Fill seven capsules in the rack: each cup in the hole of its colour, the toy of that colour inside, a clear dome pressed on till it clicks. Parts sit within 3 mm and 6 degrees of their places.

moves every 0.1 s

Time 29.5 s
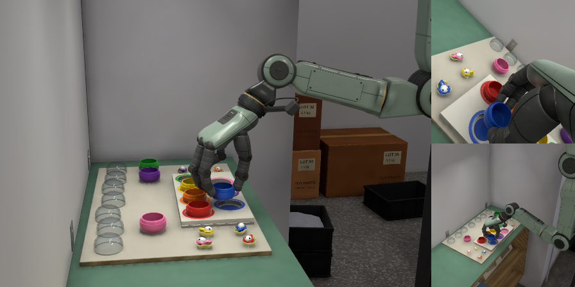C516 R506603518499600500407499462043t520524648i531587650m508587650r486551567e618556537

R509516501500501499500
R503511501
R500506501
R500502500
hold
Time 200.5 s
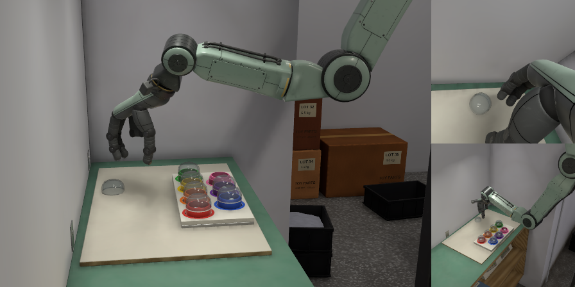C516 R454594546501600499417501555060t520517649i531596651m508596650r487549579e565545536

R471515504
R483519502
R493518501
R498510500
hold
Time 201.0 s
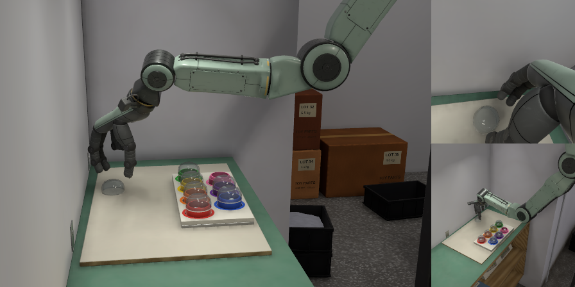C516 R443602548500600500417501555060t520517649i531596651m508596650r487549579e556541536

hold
R501501500
hold
hold
R499507498
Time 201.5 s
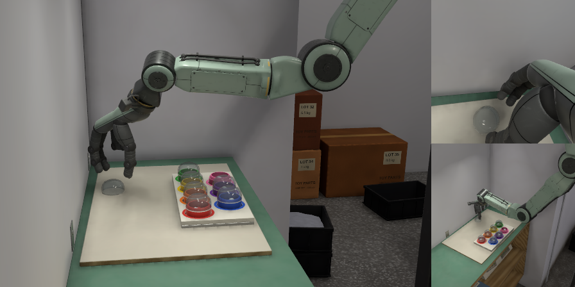C516 R443602548500600500417500555060t520517649i531596651m508596650r487549579e557541536

R496517496
R496520497
R498518499
R500512499
R501504500
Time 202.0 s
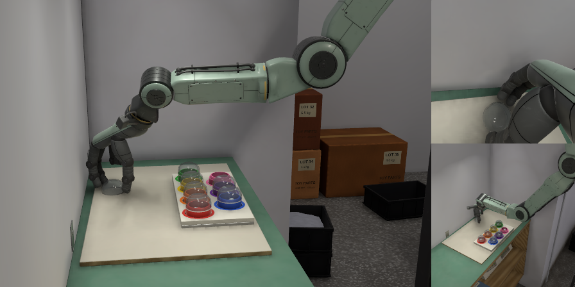C516 R442611547500600500417500555060t520517649i531596651m508596650r487549579e554539536

R501500500
hold
Rt500501500i500498500m500499500
Rt500504500i500495500m500496500
Rt500505500i500494500m500495500
